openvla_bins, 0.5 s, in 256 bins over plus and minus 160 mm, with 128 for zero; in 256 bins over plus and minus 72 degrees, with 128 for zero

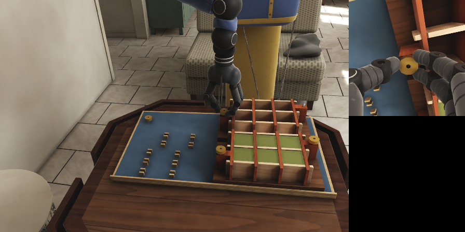R 174 -26 1108, 8 82 56, 89 19 -41, 18, tips 0 -21 176, 15 18 177, -15 20 177. Camera 1493, -8 -82 -57

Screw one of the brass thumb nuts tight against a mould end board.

130 127 129 135 203 180 5 128 128 128 128 128 128 128 128 128
